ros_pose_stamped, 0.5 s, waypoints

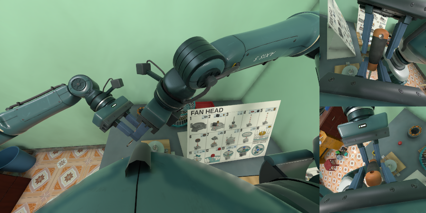R 271 11 1110, 5 50 -87, 83 -50 -24, 46. L 274 29 1075, -55 -68 -48, -83 50 24, 25. Base. Head -8 48. Camera 107 -11 1371, 66 -9 -74, -14 -99 0
right_pose: {position: {x: 0.2708, y: 0.0113, z: 1.1100}, orientation: {x: -0.855, y: -0.450, z: -0.144, w: 0.215}}
right_gripper: {position: 0.0464}
left_pose: {position: {x: 0.2737, y: 0.0292, z: 1.0752}, orientation: {x: 0.475, y: -0.717, z: 0.154, w: 0.487}}
left_gripper: {position: 0.0253}
base: {forward: 0.0000, left: 0.0000, turn_left: 0.000}
head: {pan: -0.141, tilt: 0.836}

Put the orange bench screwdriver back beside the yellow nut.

right_pose: {position: {x: 0.2681, y: -0.0244, z: 1.1714}, orientation: {x: -0.855, y: -0.450, z: -0.144, w: 0.215}}
left_pose: {position: {x: 0.2736, y: 0.0294, z: 1.0754}, orientation: {x: 0.475, y: -0.716, z: 0.155, w: 0.487}}
left_gripper: {position: 0.0004}
base: {forward: -0.0001, left: 0.0000, turn_left: 0.000}
